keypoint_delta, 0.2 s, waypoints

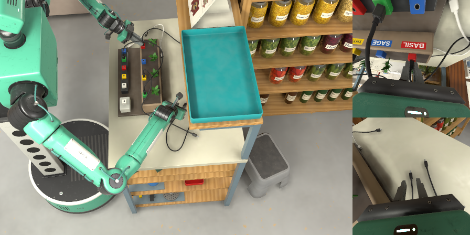R 1 1581 921, 34 71 61, 87 0 -49, 28. L -201 1525 1273, 73 67 -14, 17 2 99, 11. Base. Camera 1649, -1 88 48, 100 1 0

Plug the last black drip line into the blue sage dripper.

R500500500 L500498500498500491502500512
